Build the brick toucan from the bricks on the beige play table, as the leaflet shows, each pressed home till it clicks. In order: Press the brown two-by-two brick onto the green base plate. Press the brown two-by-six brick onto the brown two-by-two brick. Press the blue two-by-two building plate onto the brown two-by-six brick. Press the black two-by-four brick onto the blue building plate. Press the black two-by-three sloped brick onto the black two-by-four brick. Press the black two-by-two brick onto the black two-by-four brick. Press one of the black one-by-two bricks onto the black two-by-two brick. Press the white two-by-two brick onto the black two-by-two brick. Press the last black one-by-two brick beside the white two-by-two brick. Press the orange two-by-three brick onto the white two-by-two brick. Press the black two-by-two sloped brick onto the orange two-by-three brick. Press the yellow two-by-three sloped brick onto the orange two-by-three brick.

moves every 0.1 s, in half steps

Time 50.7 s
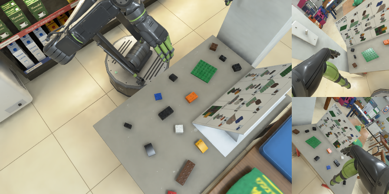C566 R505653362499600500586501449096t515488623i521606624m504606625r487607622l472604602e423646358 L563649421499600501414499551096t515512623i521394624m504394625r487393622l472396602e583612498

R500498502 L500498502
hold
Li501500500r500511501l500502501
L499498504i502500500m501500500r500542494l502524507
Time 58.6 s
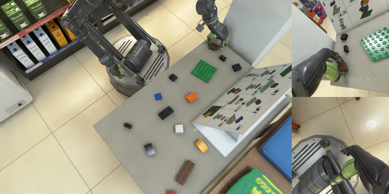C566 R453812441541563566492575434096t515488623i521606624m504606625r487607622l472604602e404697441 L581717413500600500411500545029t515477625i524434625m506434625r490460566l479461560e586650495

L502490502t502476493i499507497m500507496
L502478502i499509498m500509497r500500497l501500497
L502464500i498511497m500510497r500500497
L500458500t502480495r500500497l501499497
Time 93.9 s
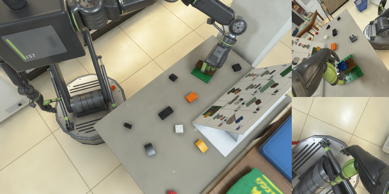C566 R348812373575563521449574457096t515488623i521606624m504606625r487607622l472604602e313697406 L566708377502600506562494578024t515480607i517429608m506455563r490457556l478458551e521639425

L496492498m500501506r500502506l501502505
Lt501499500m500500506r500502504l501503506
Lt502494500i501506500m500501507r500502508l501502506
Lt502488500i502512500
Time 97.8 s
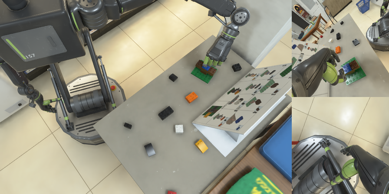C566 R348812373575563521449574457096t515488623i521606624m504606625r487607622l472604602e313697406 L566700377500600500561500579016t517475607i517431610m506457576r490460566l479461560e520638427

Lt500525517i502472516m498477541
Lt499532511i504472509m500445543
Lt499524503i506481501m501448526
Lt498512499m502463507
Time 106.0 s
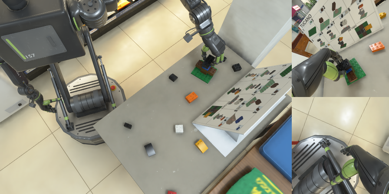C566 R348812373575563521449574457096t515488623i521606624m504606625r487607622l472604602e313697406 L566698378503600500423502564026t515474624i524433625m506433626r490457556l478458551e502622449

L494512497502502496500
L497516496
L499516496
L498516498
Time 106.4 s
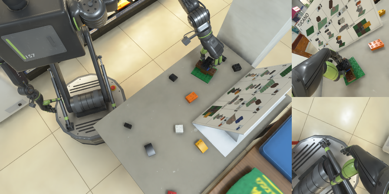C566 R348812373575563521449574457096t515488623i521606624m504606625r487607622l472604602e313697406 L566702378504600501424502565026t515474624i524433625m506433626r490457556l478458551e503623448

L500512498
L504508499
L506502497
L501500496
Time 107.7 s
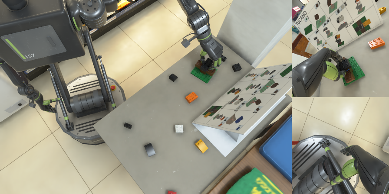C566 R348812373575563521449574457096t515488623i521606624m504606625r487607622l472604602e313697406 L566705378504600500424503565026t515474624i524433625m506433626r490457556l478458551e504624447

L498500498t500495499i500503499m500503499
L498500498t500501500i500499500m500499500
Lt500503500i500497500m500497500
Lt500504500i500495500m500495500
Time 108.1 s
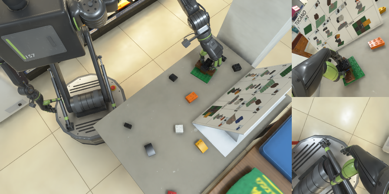C566 R348812373575563521449574457096t515488623i521606624m504606625r487607622l472604602e313697406 L566705378503600501424502565032t515477624i524430625m506431626r490457556l478458551e504624447

L498494498t500508500i500491500m500490500r500502504l500501504
L497470496500504500500t500506500i500494500m500493500r500501503l500501503e489496511
L493448491500508500500r500502506l501502505
L478450471500520500500r500501504l500500503
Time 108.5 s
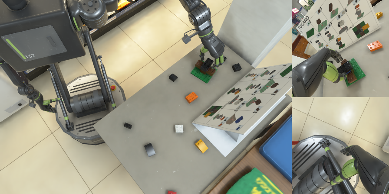C566 R348812373575563521449574457096t515488623i521606624m504606625r487607622l472604602e313697406 L566699377503600501426502567045t515483624i524423625m506423626r490459560l478460554e502623448

L462464451500532500500r500500504l500500503
L456476438500536500500r500500502l500500502
L454484436500538500500r500500502
L454488436500538500500r500500502l500500501
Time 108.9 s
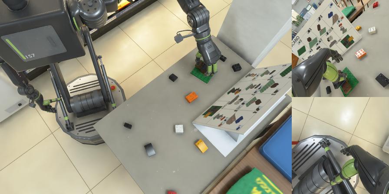C566 R348812373575563521449574457096t515488623i521606624m504606625r487607622l472604602e313697406 L557694365503600500446502584045t515483624i524423625m506423626r490459564l478460558e504623447

L452490433500538500500r500500502l500500501
L452492433500536500500r500501501
L452494433500536502500
L452496435500538502500l501501501
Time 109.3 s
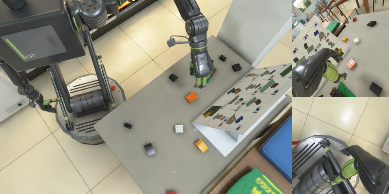C566 R348812373575563521449574457096t515488623i521606624m504606625r487607622l472604602e313697406 L545692349502600499475502597045t515483624i524423625m506423626r490460566l478460559e509627442

L452496435500538500500
L452496435500536500500
L452496433502536500500
L454496434502538500500
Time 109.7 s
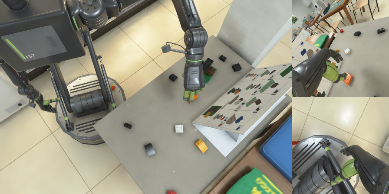C566 R348812373575563521449574457096t515488623i521606624m504606625r487607622l472604602e313697406 L535692335502600499503501600045t515483624i524423625m506423626r490460566l479461559e516631433

L454498436500538500500
L452500435500536500500
L452500435500536500500
L452502433500538502500
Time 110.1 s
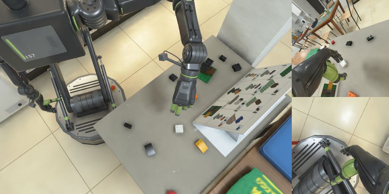C566 R348812373575563521449574457096t515488623i521606624m504606625r487607622l472604602e313697406 L524692322501600499531501595045t515483624i524423625m506423626r490460566l479461559e523636420

L452502433500538500500
L452504435502538500500
L454504436502536500500
L454508436500536500500
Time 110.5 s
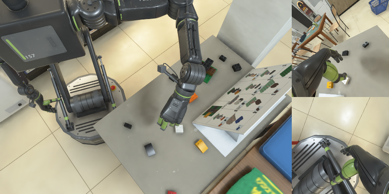C566 R348812373575563521449574457096t515488623i521606624m504606625r487607622l472604602e313697406 L514693308500600499557501582045t515483624i524423625m506423626r490460566l479461559e527641403

L452510435500538500500e505518416
L454514436500538500500e499518411
L454518436500536498500e493520410
L455528440500536498500e487522412
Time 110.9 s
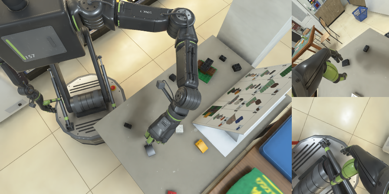C566 R348812373575563521449574457096t515488623i521606624m504606625r487607622l472604602e313697406 L504697294500600499578500562045t515483624i524423625m506423626r490460566l479461559e527646383

L459532444500536500500e482520417
L469540458500532500500
L480542469500526498500
L488540482500520498500
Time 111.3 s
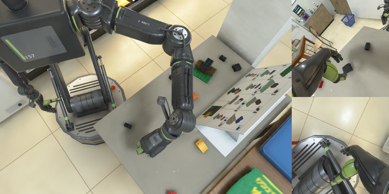C566 R348812373575563521449574457096t515488623i521606624m504606625r487607622l472604602e313697406 L498706286500600500590500543045t515483624i524423625m506423626r490460566l479461559e523651368

L493534491500512500500
L498518498500506500500
hold
L498498498
hold
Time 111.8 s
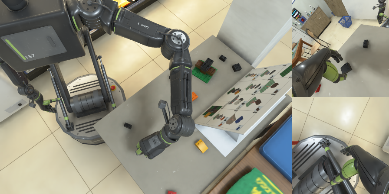C566 R348812373575563521449574457096t515488623i521606624m504606625r487607622l472604602e313697406 L497710285500600500592500539045t515483624i524423625m506423626r490460566l479461559e522653365

L498500498
L498510502500498500500
L496522503
L496528501
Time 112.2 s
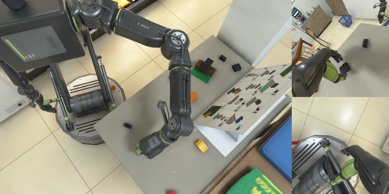C566 R348812373575563521449574457096t515488623i521606624m504606625r487607622l472604602e313697406 L497713286500600500592500540045t515483624i524423625m506423626r490460566l479461559e522654366

L498532500t500495500i500504500m501506499
L500526498
L500518498t500495500i500504500m500505500
L500508498t500496500i500504500m500504500
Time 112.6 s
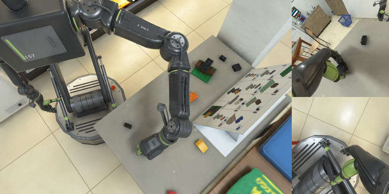C566 R348812373575563521449574457096t515488623i521606624m504606625r487607622l472604602e313697406 L497718286500600500592500540035t515478624i524428625m506429625r490460566l479461559e521656365

Lt500496500i500504500m500504500
Lt500496500i500504500m500505500
Lt500496500i500504500m500505500
Lt500501500i500504500m500499500
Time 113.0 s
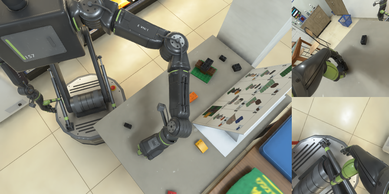C566 R348812373575563521449574457096t515488623i521606624m504606625r487607622l472604602e313697406 L497718286500600500592500540029t515476625i524432625m507433626r490460566l479461559e521656365

Lt500495499i500501500m500502499
L498500500t501486497i499503499m500506498r500499498l500500498
L498498500t502478494i499507498m499510497r500500497
L500490498t502478493i499509497m499511496r500500497l501500497
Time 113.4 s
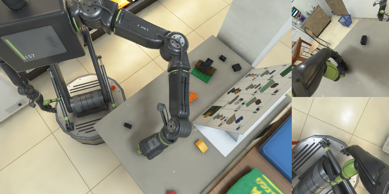C566 R348812373575563521449574457096t515488623i521606624m504606625r487607622l472604602e313697406 L497718286500600500592500540027t515474624i524432625m506433625r490460564l479461558e521656365

L500478498t502479494i499511497m499512496r500500497
L498464500r500500497l501499497
L498458500r500500497
L498472498r500500497l500500498e504482501
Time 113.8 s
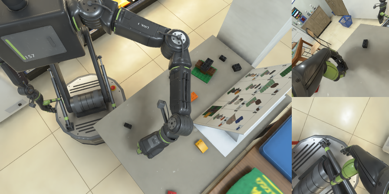C566 R348812373575563521449574457096t515488623i521606624m504606625r487607622l472604602e313697406 L497710286500600499592500540026t515474624i524432625m506433625r490460560l479460554e522654366

L498490498t501479494r500499497l500500498
hold
hold
Lr499499498l500499499
hold
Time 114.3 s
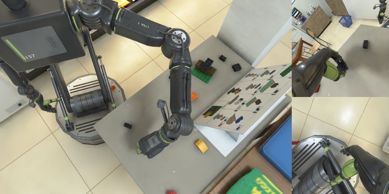C566 R348812373575563521449574457096t515488623i521606624m504606625r487607622l472604602e313697406 L497710286500600500592500540026t515474624i524433625m506433625r490459557l479460552e522653366

L500488500500494500500
L501468504500486500500r500498499l500499499
L510450515500478500500
L520442529500470500500
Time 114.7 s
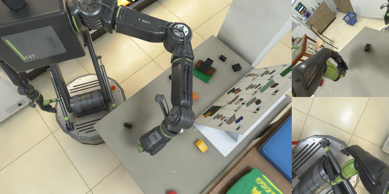C566 R348812373575563521449574457096t515488623i521606624m504606625r487607622l472604602e313697406 L499702288500600500586500551026t515474624i524433625m506433625r490457556l478458551e524650371

L531446542500464500500
L536456551500464502500
L542466554500464502500
L543474556500464500500
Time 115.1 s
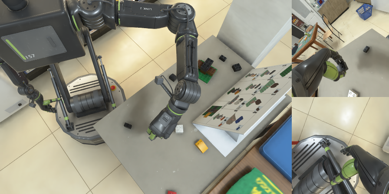C566 R348812373575563521449574457096t515488623i521606624m504606625r487607622l472604602e313697406 L506694298500600499571501571026t515474624i524433625m506433625r490457556l478458551e528645388

L545480560500464500500
L545482560500464500500
L545486560500464500500
L545490560502464500500
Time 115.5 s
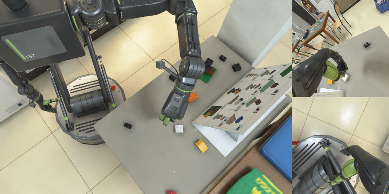C566 R348812373575563521449574457096t515488623i521606624m504606625r487607622l472604602e313697406 L516690312501600499549501587026t515474624i524433625m506433625r490457556l478458551e527640407

L547492560502464500500
L547494560500464500500
L547496560500464500500
L547498560500464500500e471482567
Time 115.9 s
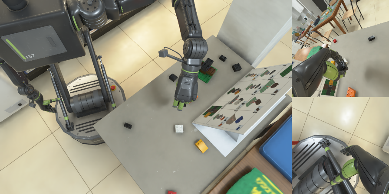C566 R348812373575563521449574457096t515488623i521606624m504606625r487607622l472604602e313697406 L528689328501600499519501598026t515474624i524433625m506433625r490457556l478458551e522635423

L547498560502464500500e470486563
L547498560502464500500e468486558
L547498560500464498500
L547500560500464498500
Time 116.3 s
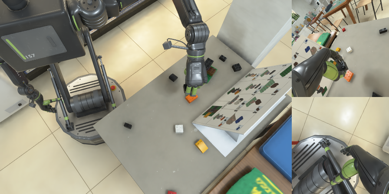C566 R348812373575563521449574457096t515488623i521606624m504606625r487607622l472604602e313697406 L538689340502600500495501600026t515474624i524433625m506433625r490457556l478458551e515632435

L547500560500464500500
L547500560502464500500
L547500560502464500500
L549500561500464498500
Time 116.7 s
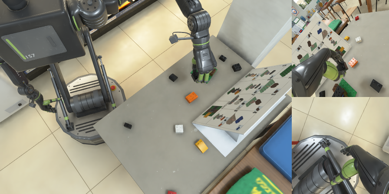C566 R348812373575563521449574457096t515488623i521606624m504606625r487607622l472604602e313697406 L550689356502600500464500593026t515474624i524433625m506433625r490457556l478458551e508627443

L549500561500464498500
L547500560502464500500e475490525
L547502560502464500500
L547504560500464498500
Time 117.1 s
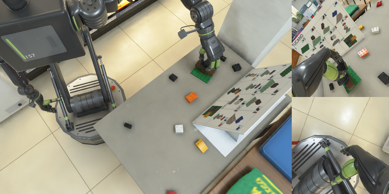C566 R348812373575563521449574457096t515488623i521606624m504606625r487607622l472604602e313697406 L560690370502600501440500580026t515474624i524433625m506433625r490457556l478458551e503625448

L543504556500466498500
L538504549502470500500
L528508536502478500500
L519516525500484500500
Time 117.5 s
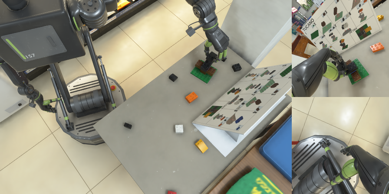C566 R348812373575563521449574457096t515488623i521606624m504606625r487607622l472604602e313697406 L568692380502600502425500566026t515474624i524433625m506433625r490457556l478458551e501622450

L510514513500490498500
hold
L498500498
hold
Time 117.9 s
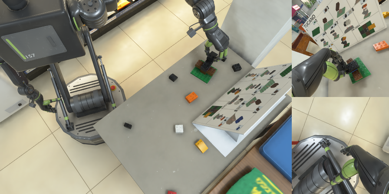C566 R348812373575563521449574457096t515488623i521606624m504606625r487607622l472604602e313697406 L569694381502600502423501564026t515474624i524433625m506433625r490457556l478458551e501622450

hold
hold
L494504497502500502500
L493512495504500502500
L495516495
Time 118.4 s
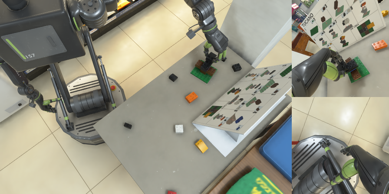C566 R348812373575563521449574457096t515488623i521606624m504606625r487607622l472604602e313697406 L568696381501600503423499564026t515474624i524433625m506433625r490457556l478458551e501622449

L497518496
L498516498
L500512498
L504508499
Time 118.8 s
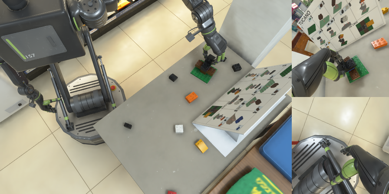C566 R348812373575563521449574457096t515488623i521606624m504606625r487607622l472604602e313697406 L568699381501600503423499564026t515474624i524433625m506433625r490457556l478458551e502623448

L506502497
L500502498
L494502497
L492510497
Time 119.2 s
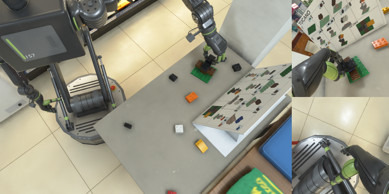C566 R348812373575563521449574457096t515488623i521606624m504606625r487607622l472604602e313697406 L569699381501600503423499564026t515474624i524433625m506433625r490457556l478458551e503623448

L493518495
hold
L494512497
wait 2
L496506498t501489498i499505499m500506498
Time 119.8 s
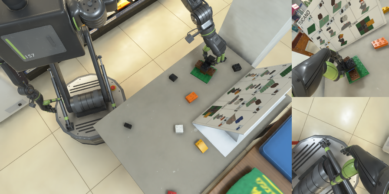C566 R348812373575563521449574457096t515488623i521606624m504606625r487607622l472604602e313697406 L568700381502600503423500564026t514474624i524433625m506433625r490457556l478458551e503623448

L498500500t501500500i500501500m500501500
L498500500t500502500i500498500m500498500
L498500500t500504500i500496500m500496500
Lt500508500i500491500m500490500r500501502l500501501
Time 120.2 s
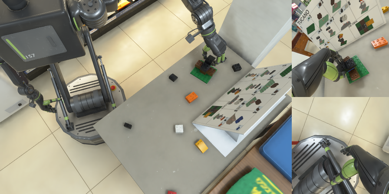C566 R348812373575563521449574457096t515488623i521606624m504606625r487607622l472604602e313697406 L568701381501600503423499564034t514478624i524430625m506430625r490457556l478458551e503623448

L498494498t500507500i500492500r500503503l501503503
L498472498t500504500i500496500m500495500r500501505l501502505e493502507
L502452498500496500500r500501503l500501503
L520446501500482500500t501500500r500500502l500500502
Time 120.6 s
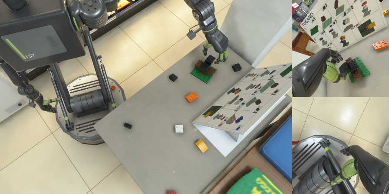C566 R348812373575563521449574457096t515488623i521606624m504606625r487607622l472604602e313697406 L569694381501600503421499562046t514484624i524424625m506423625r490459561l478461555e502622449

L538452501500470500500r500500502l500500502
L554466501500466500500r500500502
L564480502498466500500r500500502l501500502
L568490503498464500500r500500502
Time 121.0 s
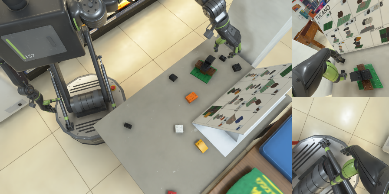C566 R348812373575563521449574457096t515488623i521606624m504606625r487607622l472604602e313697406 L582688382500600502408499539045t515484624i524424625m506423625r490459563l479461558e506621444

L566496502498464500500r500500502l500500502
L566502502500466500500r500500502l500500502
L564510504500466500500
L560524504500464498500r500501501
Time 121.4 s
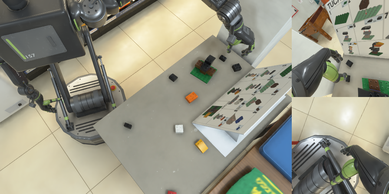C566 R348812373575563521449574457096t515488623i521606624m504606625r487607622l472604602e313697406 L596690383499600501401499513045t515484624i524424625m506423625r490459565l479461560e514625435

L552538503500464498500
L540550501500466498500
L528556500498466498500
L516554498498470498500
